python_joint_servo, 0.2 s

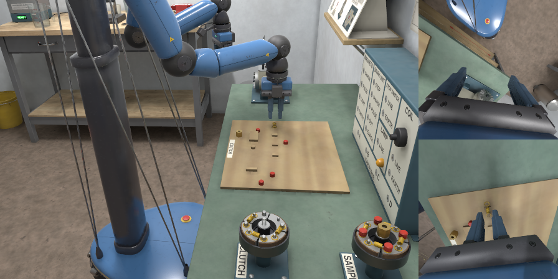R joints -32 15 78 0 -94 119, 461 26 59, 0 0 -100, 100 5 0, 21. L joints 21 -25 136 0 -112 5, 259 284 154, 0 0 -100, -44 90 0, 94. Torso joints 776. Base. Camera 438 -1113 593, -15 86 -48, 99 15 -5
right.servo_j([-0.564, 0.271, 1.360, 0.002, -1.635, 2.083])
right.gripper.move(0.021)
left.servo_j([0.363, -0.432, 2.380, -0.003, -1.947, 0.094])
left.gripper.move(0.094)
torso.move(0.776)
base.move(0.000, 0.000, 0.000)

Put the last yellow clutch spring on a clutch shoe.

right.servo_j([-0.565, 0.271, 1.326, 0.002, -1.602, 2.111])
